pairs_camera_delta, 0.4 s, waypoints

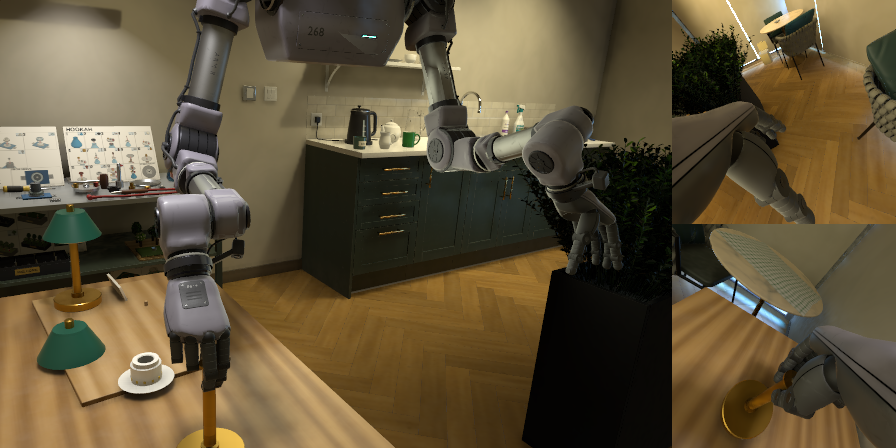R -172 209 712, -5 96 28, 44 27 -86, 9, tips 14 34 124, 21 57 125, 5 60 125, -12 41 59, -27 37 54. L 447 71 896, -1 100 9, -86 4 -51, 96, tips 15 12 123, 26 -105 124, 5 -106 125, -16 -106 122, -40 -102 103. Base. Camera 1303, 5 -96 -27

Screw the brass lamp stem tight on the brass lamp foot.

R: position x=-1 y=+0 z=-2 rotation rx=-2.3 ry=+40.6 rz=+11.7 grip=-9 thumb thumb_x=+3 thumb_y=+19 thumb_z=-7 index index_x=-1 index_y=-10 index_z=-4 middle middle_x=+0 middle_y=-12 middle_z=-5 ring ring_x=+0 ring_y=+1 ring_z=-2 little little_x=+0 little_y=+1 little_z=-2 | L: position x=+0 y=+0 z=+0 | base forward=+0 left=+0 turn_left=+0.0
